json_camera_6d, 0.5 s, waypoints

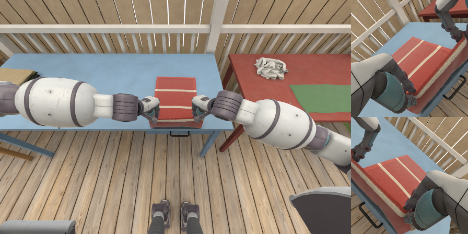R 111 -6 675, 0 53 85, -30 -81 50, 0, tips 18 45 153, 30 63 155, 7 65 155. L -109 0 675, 0 53 85, -31 80 -51, 0, tips 22 -44 154, 31 -64 155, 6 -60 154. Base. Head 0 58. Camera 1504, 0 -53 -85
{"right": {"position": [0.111, -0.006, 0.675], "rotation": [-0.953, 0.257, -0.163, -0.304, -0.808, 0.505], "gripper": 0.000, "thumb": [0.018, 0.045, 0.153], "index": [0.030, 0.063, 0.155], "middle": [0.007, 0.065, 0.155]}, "left": {"position": [-0.109, 0.000, 0.675], "rotation": [0.951, 0.262, -0.164, -0.309, 0.804, -0.508], "gripper": 0.000, "thumb": [0.022, -0.044, 0.154], "index": [0.031, -0.064, 0.155], "middle": [0.006, -0.060, 0.154]}, "base": [0.000, 0.000, 0.000], "head": [0.001, 1.012]}

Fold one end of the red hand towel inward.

{"right": {"position": [0.110, -0.054, 0.694], "rotation": [-0.963, 0.226, -0.145, -0.268, -0.794, 0.545], "gripper": 0.000, "thumb": [0.026, 0.083, 0.136], "index": [0.028, 0.037, 0.142], "middle": [0.007, 0.051, 0.148]}, "left": {"position": [-0.111, -0.051, 0.695], "rotation": [0.960, 0.240, -0.147, -0.281, 0.794, -0.540], "gripper": 0.000, "thumb": [0.026, -0.082, 0.137], "index": [0.028, -0.040, 0.143], "middle": [0.007, -0.049, 0.148]}, "base": [0.000, 0.000, 0.000], "head": [0.002, 1.012]}
